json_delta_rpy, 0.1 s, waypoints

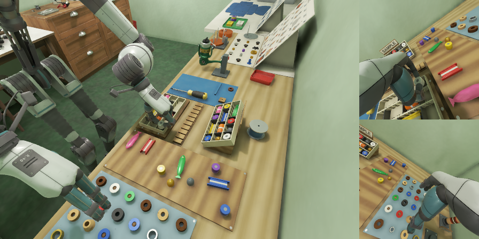R 583 -333 171, 0 0 -100, 100 0 0, 119, tips 21 -14 152, 30 130 154, 6 130 155. L 574 34 33, 4 0 -100, -100 -2 -4, 11, tips 24 -35 133, 27 -77 136, 9 -56 78. Base. Camera 876 -366 582, -33 60 -73, 89 45 -3

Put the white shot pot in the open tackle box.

{"right": {"position": {"x": 0.3, "y": 0.0, "z": -0.2}, "rotation": {"roll": -0.1, "pitch": 0.0, "yaw": 0.1}, "thumb": {"thumb_x": -0.1, "thumb_y": 0.1, "thumb_z": 0.0}, "index": {"index_x": 0.0, "index_y": -0.1, "index_z": 0.0}, "middle": {"middle_x": 0.0, "middle_y": -0.1, "middle_z": 0.0}}, "left": {"position": {"x": 0.0, "y": 0.0, "z": -6.0}, "grip": 0.00, "thumb": {"thumb_x": 0.4, "thumb_y": -4.0, "thumb_z": -1.3}, "index": {"index_x": 0.4, "index_y": 4.0, "index_z": -1.6}, "middle": {"middle_x": 0.0, "middle_y": -0.1, "middle_z": 0.0}}, "base": {"forward": 0.1, "left": 0.0, "turn_left": 0.0}}
